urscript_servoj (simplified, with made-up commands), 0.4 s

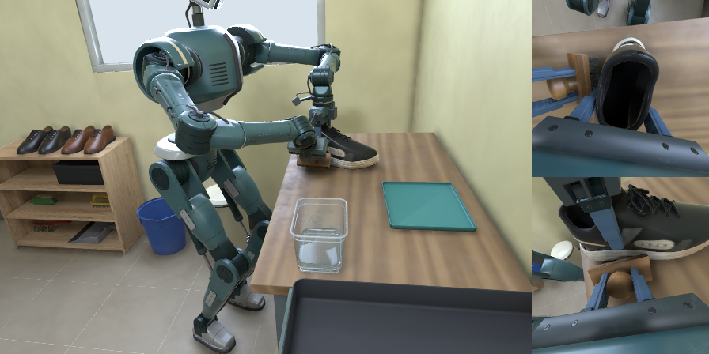R joints 68 37 -91 99 -71 45 -53, 402 10 49, -15 73 -67, 99 16 -4, 37. L joints 78 34 -89 111 -101 90 -103, 400 102 75, 0 2 -100, 0 100 2, 70. Torso joints 372. Base. Camera 853 -1054 517, -46 78 -42, 87 48 -7
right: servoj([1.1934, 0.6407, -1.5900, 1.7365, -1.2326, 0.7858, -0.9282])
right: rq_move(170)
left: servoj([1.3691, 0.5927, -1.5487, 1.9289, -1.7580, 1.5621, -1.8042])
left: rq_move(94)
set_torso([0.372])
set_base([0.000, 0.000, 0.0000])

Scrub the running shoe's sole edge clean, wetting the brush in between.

right: servoj([1.2248, 0.4832, -1.5234, 1.3915, -1.1492, 0.9466, -1.0784])
right: rq_move(255)
left: servoj([1.3654, 0.5738, -1.5416, 1.9051, -1.7525, 1.5571, -1.7683])
left: rq_move(114)
set_base([0.000, 0.000, -0.0001])
